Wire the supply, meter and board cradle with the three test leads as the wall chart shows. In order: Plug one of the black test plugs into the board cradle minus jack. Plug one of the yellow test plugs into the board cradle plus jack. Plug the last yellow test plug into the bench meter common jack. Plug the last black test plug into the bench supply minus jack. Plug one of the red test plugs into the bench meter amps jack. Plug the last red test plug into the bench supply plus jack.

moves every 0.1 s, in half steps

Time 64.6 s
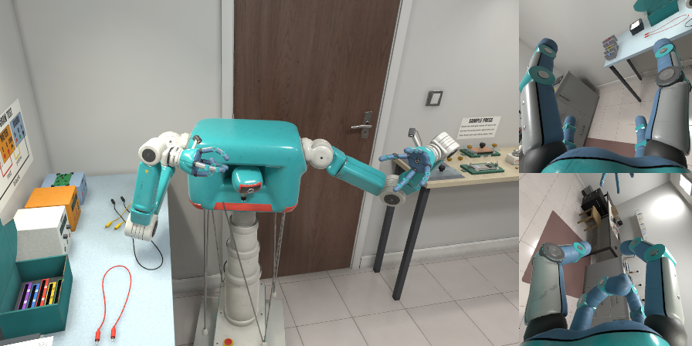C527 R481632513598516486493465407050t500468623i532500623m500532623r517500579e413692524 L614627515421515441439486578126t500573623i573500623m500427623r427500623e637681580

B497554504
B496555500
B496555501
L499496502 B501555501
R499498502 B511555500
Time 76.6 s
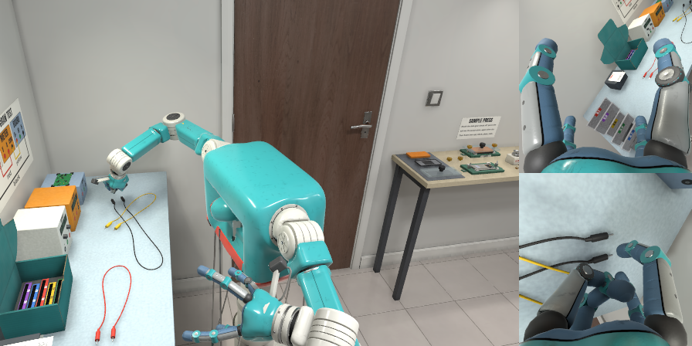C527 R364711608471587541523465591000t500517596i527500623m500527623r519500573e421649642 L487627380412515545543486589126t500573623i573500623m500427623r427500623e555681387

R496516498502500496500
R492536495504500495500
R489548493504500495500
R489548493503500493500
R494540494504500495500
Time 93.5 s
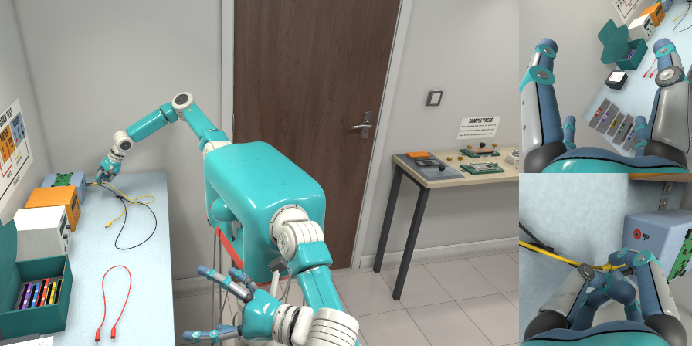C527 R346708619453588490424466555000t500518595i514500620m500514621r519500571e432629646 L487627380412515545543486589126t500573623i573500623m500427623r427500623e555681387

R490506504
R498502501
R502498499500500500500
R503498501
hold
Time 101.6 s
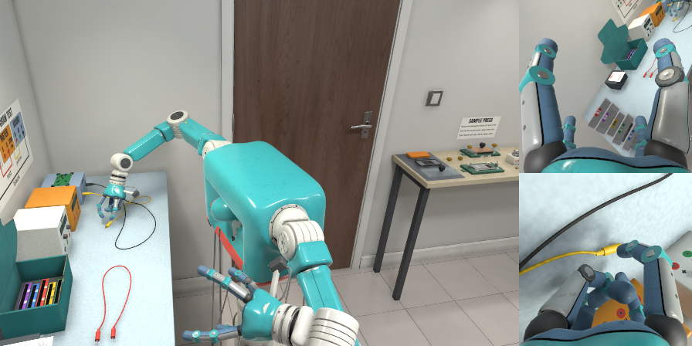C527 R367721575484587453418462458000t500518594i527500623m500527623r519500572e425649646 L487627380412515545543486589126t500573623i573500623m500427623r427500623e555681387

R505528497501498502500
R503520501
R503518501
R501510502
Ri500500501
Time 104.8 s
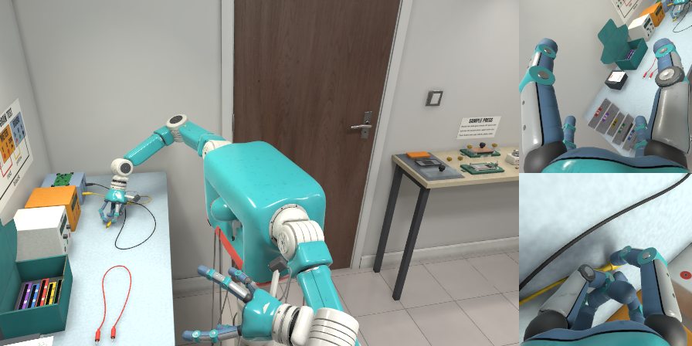C527 R369725575487587452415465460000t500518594i518500618m500524619r519500571e425652645 L487627380412515545543486589126t500573623i573500623m500427623r427500623e555681387

Ri511500503m500505503
Ri507500505m500501504
Ri502500505m500497504
Ri500500503m500497502
hold
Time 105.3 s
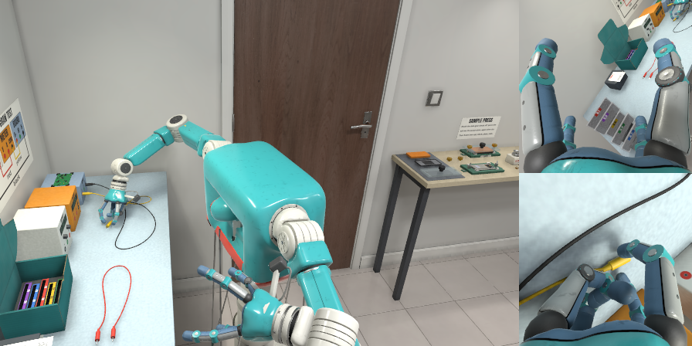C527 R369725575487587452415465460000t500518595i527500622m500528623r519500571e425652645 L487627380412515545543486589126t500573623i573500623m500427623r427500623e555681387

hold
Ri499500501m500499500
hold
R500494500
R501478502
R499462503
R490452506498500501500
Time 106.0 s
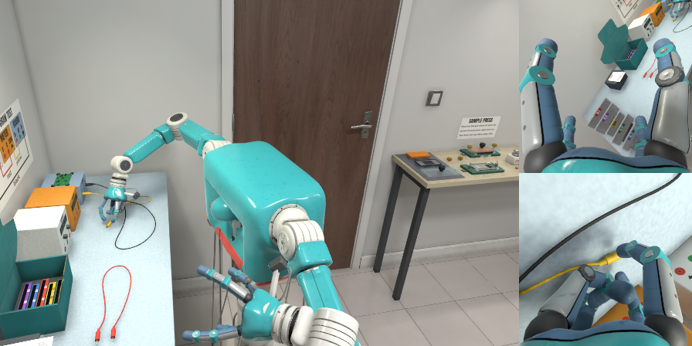C527 R369721575487587452415465460000t500518595i526500623m500527623r519500571e425649646 L487627380412515545543486589126t500573623i573500623m500427623r427500623e555681387

R483450510
R483458510
R488472507
R493482504
hold
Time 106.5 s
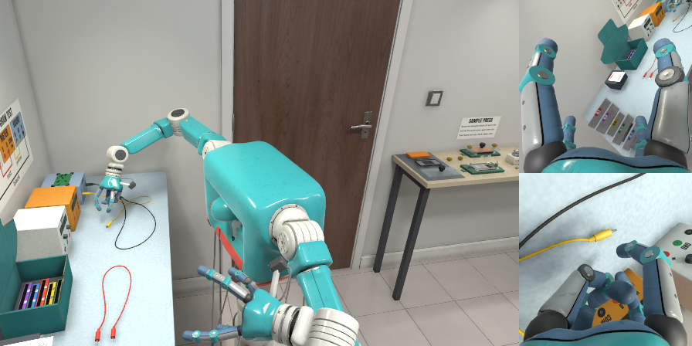C527 R365712577487586452416465460000t500518595i526500623m500526623r519500571e426645646 L487627380412515545543486589126t500573623i573500623m500427623r427500623e555681387

hold
hold
R505516497504494502500
R510534494508488505500
R514542492510486505500
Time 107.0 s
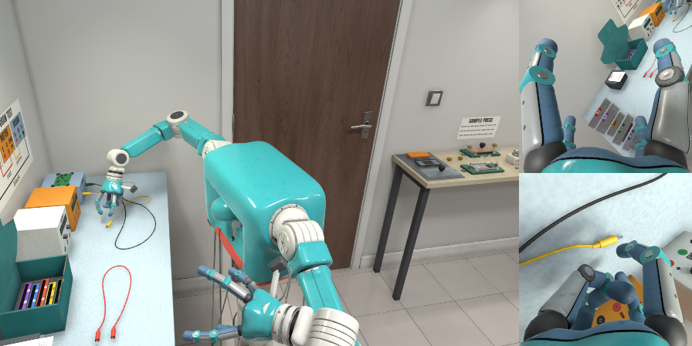C527 R366716576487588453418464455000t500518594i526500623m500526623r519500571e425648645 L487627380412515545543486589126t500573623i573500623m500427623r427500623e555681387

R514542492510486505500e488522491
R510536494509490504500
R507526496504494502500
R504520500501498502500
R501516502
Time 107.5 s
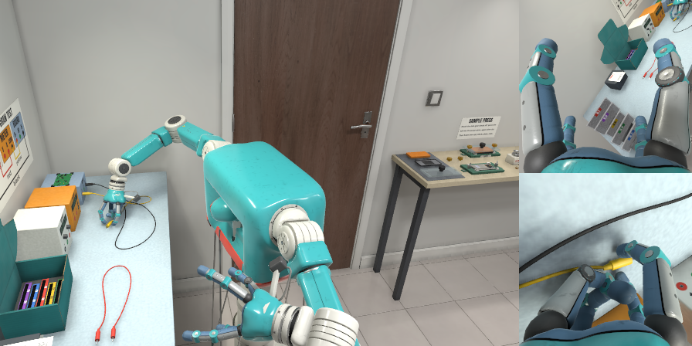C527 R368726575488590458423465446000t500518594i526500623m500526623r519500571e423652644 L487627380412515545543486589126t500573623i573500623m500427623r427500623e555681387

R501510502
R501506502
R501506502502500499500
Ri500500501
R501504502
R502500503491502494500
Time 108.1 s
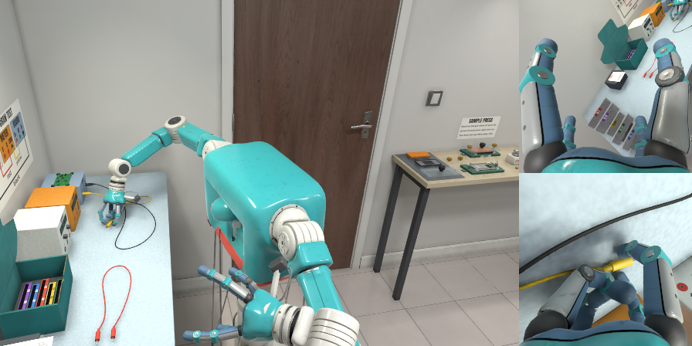C527 R368726575489589457423465447000t500518595i526500623m500526623r519500571e423653644 L487627380412515545543486589126t500573623i573500623m500427623r427500623e555681387

R503496505484504489500
R503494505489502493500i501500501
hold
Ri500500499
hold
hold
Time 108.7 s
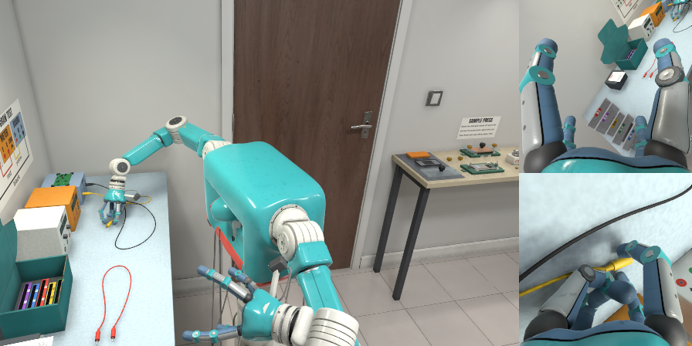C527 R369725575492587451421465450000t500518594i527500623m500526623r519500571e424654645 L487627380412515545543486589126t500573623i573500623m500427623r427500623e555681387

R500496500498502501500
R500494500
hold
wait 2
Ri489500502m500489502
Ri480500493m500480493
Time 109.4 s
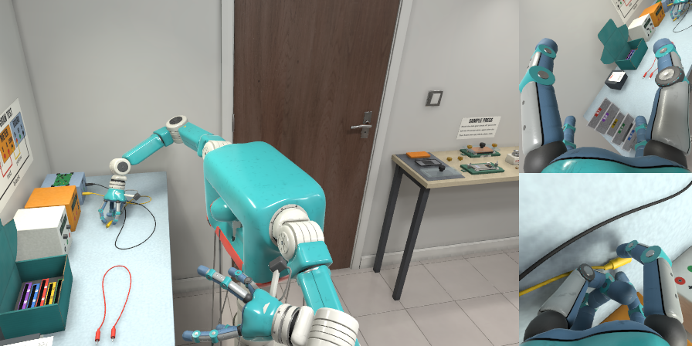C527 R369725575491586450420464451000t500518595i526500623m500525624r519500571e425653645 L487627380412515545543486589126t500573623i573500623m500427623r427500623e555681387

Ri477500489m500477489
Ri477500488m500477488
Ri479500486m500479486
Ri479500486m500479486
hold
hold
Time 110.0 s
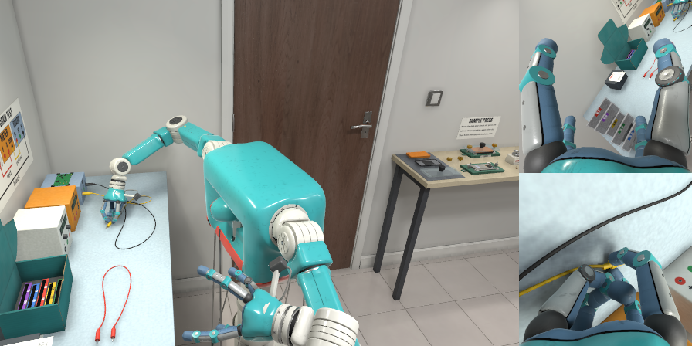C527 R369725575491586450420464451000t500518595i514500621m500514621r519500571e425653645 L487627380412515545543486589126t500573623i573500623m500427623r427500623e555681387

hold
R501476502
R499458503502504499500
R495458508509518499500
R491466512514530501500
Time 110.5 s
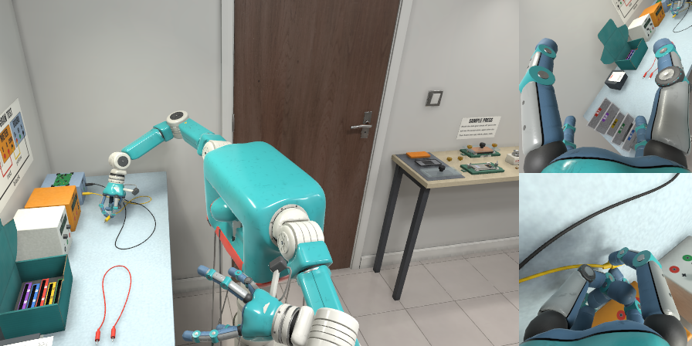C527 R367718577487589455416466457000t500518594i514500621m500514621r519500571e425648645 L487627380412515545543486589126t500573623i573500623m500427623r427500623e555681387

R486472516520538502500
R484476517522544505500
R484476519522548505500
R483478522518548506500
R478484525509550504500
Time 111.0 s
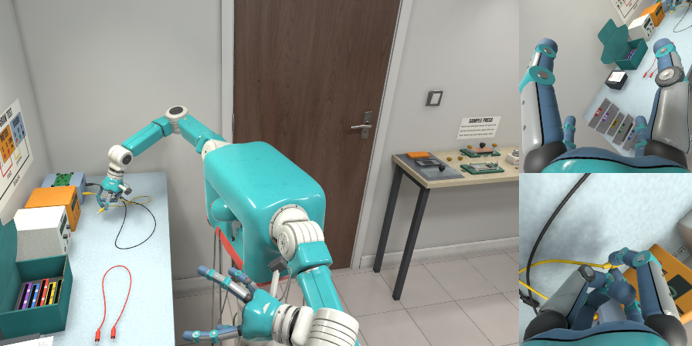C527 R362712582470594482406468489000t500518595i514500621m500514621r519500571e424642644 L487627380412515545543486589126t500573623i573500623m500427623r427500623e555681387

R476488529498552501500
R477490531488550503500
R477490531482548504500
R478488530479546508500
R479486527480542513500
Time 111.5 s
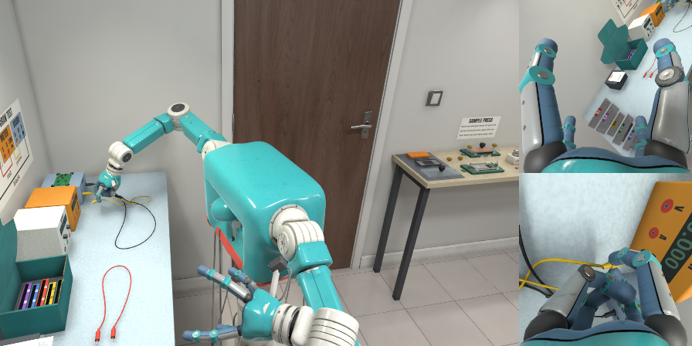C527 R355710590459590486413466536000t500518594i514500621m500514621r519500571e426639645 L487627380412515545543486589126t500573623i573500623m500427623r427500623e555681387

R483486522484536512500
R484488519489532509500
R483496515494520506500
R486504511497508502500
R491506505
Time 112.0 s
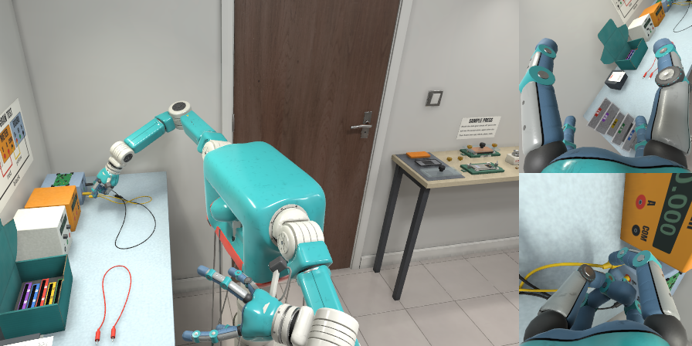C527 R351709595451586488424464555000t500518595i514500621m500514621r519500571e428638646 L487627380412515545543486589126t500573623i573500623m500427623r427500623e555681387

hold
hold
hold
R496510490502500499500
R492522479
R491528473
